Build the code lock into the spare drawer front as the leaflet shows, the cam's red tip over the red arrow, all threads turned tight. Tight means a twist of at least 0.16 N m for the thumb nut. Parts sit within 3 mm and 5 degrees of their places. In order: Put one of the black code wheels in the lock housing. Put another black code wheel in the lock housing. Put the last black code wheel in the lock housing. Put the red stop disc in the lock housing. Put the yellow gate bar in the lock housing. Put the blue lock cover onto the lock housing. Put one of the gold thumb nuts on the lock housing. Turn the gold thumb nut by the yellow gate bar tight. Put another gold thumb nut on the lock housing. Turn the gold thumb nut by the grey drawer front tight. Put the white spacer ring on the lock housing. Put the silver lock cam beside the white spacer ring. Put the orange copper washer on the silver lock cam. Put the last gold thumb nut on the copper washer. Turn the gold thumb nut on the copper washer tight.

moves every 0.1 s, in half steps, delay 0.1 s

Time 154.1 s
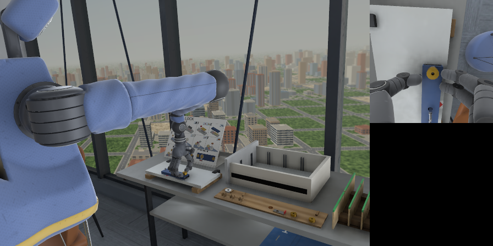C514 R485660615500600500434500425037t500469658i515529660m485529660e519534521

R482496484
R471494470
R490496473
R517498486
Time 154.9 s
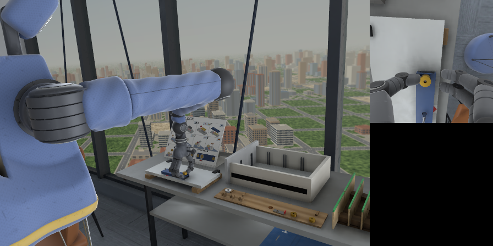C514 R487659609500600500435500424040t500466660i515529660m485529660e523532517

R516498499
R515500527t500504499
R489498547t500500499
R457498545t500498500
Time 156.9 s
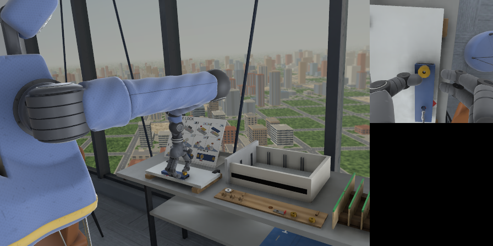C514 R481659612501600500434500425038t500469659i515529660m485529660e521534520

R529500483
R527500476t500504499
R519498471t500505498
R512498472t500506498
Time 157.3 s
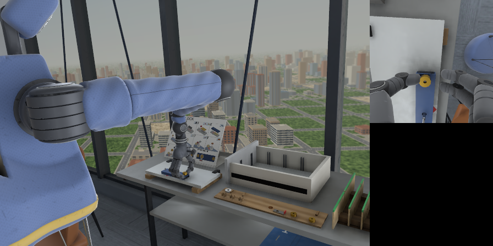C514 R487659609500600500435500424040t500466660i515529660m485529660e524533516

R514498497
R517498529t500505498
R489498547t500501500e467500541
R457500545t500498501
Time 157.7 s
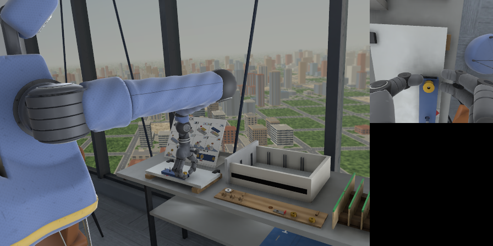C514 R490659610500600500434500425035t500472658i515529660m485529660e525534515

R447498515
R461496480500500500500
R492496474
R517498486
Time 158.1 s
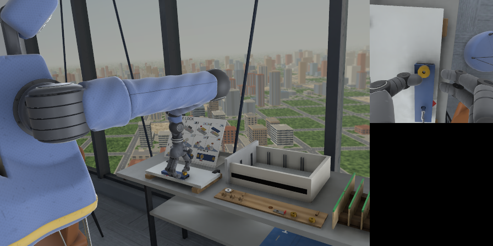C514 R481659612500600500434500425038t500468659i515529660m485529660e520533520

R527500485
R526500478
R517498469t500505498
R513498470
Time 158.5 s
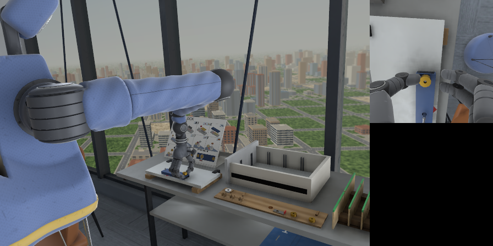C514 R487659609500600500435500424040t500466660i515529660m485529660e523533517

R516498499t500506498
R517498529
R488498545t500501500
R457498545t500498500
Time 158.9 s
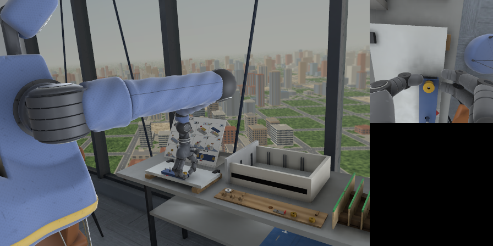C514 R490659610500600500434499425035t500472658i515529660m485529660e525533515

R449498513t500498501
R459498481
R490498476
R519498485e510494490
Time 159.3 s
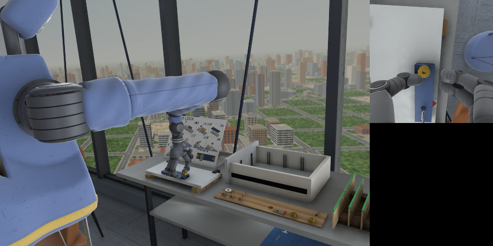C514 R481659612500600500434500425038t500469659i515529660m485529660e521534520

R529498483t500502499e514496486
R526498478e519502479
R516498471t500505498e521502479
R512498472
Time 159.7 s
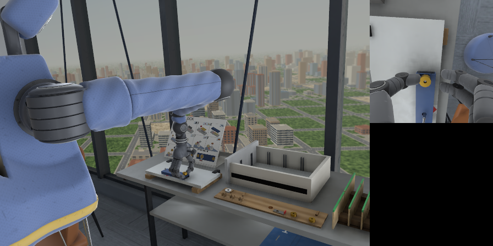C514 R487659609500600500435500424040t500466660i515529660m485529660e523533517

R517498497t500506498
R515498527
R488498545t500501500
R460498548t500498500
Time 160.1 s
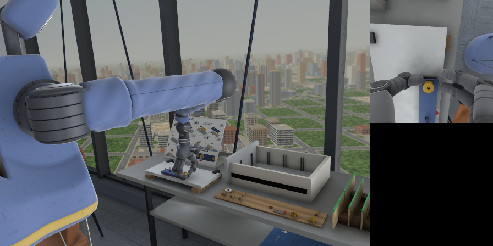C514 R490659610500600500434499425035t500472658i515529660m485529660e525533515

R464498529t500498501
R484496510
hold
hold
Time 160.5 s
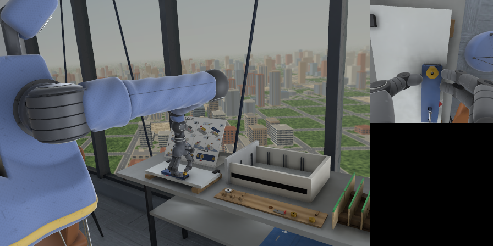C514 R485659615500600499434500425037t500470659i515529660m485529660e519534521

R483500483
R471500473
R489498477
R516496487
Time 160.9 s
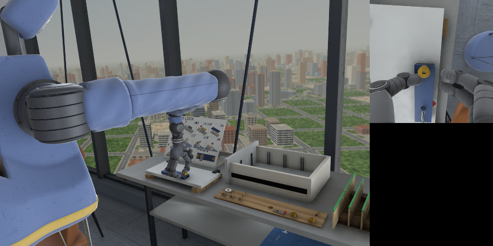C514 R482659612500600500435500424039t500468659i515529660m485529660e521534519

R527498485
R527500476t500503498
R520500469t500504498
R513498470t500505498
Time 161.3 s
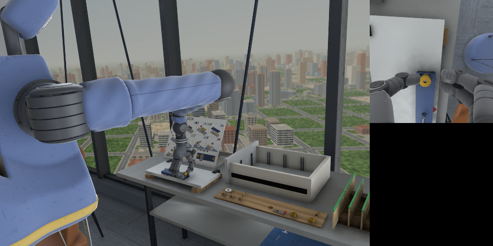C514 R487660608500600500435500424040t500466659i515529660m485529660e525534515

R514496497t500505498
R517498529t500504499
R489500547t500501500e467504541
R457500545t500499501e458504546
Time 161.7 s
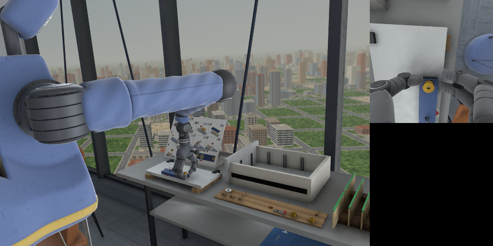C514 R490659610500600500434499425035t500471658i515529660m485529660e525534515

R447496515
R461494482
R492498474t500499500
R519498485
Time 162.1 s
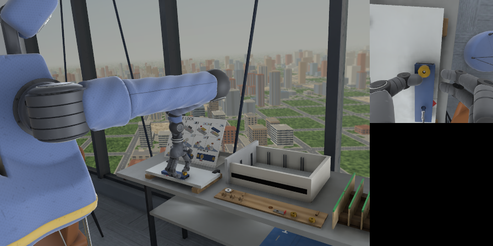C514 R481659612500600500434500425038t500469659i515529660m485529660e520534520

R529500483
R526500478t500503499
R516498471t500504499
R512498472t500505499
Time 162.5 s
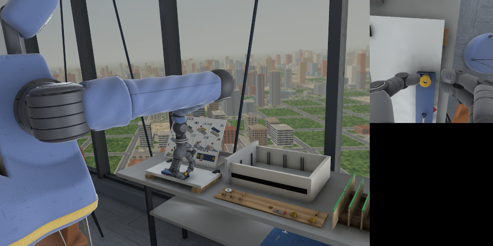C514 R487659609500600500435500424040t500466659i515529660m485529660e523533517

R517498497t500506498
R517498529
R489498547t500501500
R457498545t500499501
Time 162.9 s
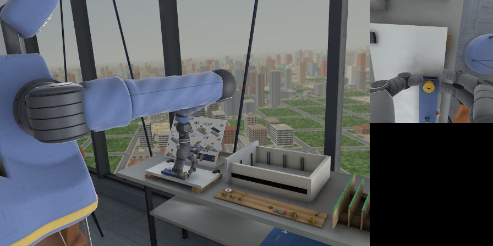C514 R490659610500600500434499425035t500472658i515529660m485529660e525534515

R449498513t500498501
R459498481
R492496474
R517496483e511496489
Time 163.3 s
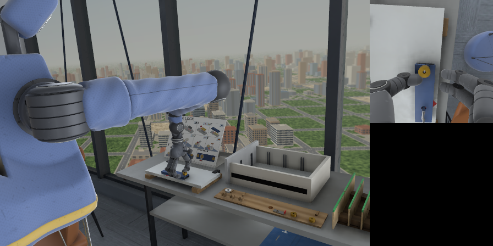C514 R481659612500600500434500424038t500469659i515529660m485529660e521535520

R527500485
R526500478t500504498
R519498471t500505498
R512496472
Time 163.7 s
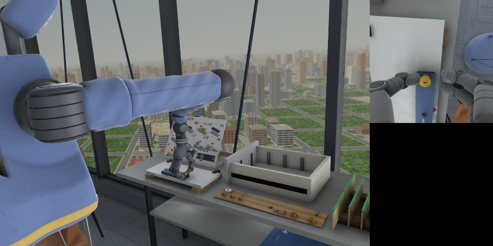C514 R487659609500600500435500424040t500466659i515529660m485529660e523533517

R514496497t500506498
R517498529
R489500547t500501500
R457498545t500498501
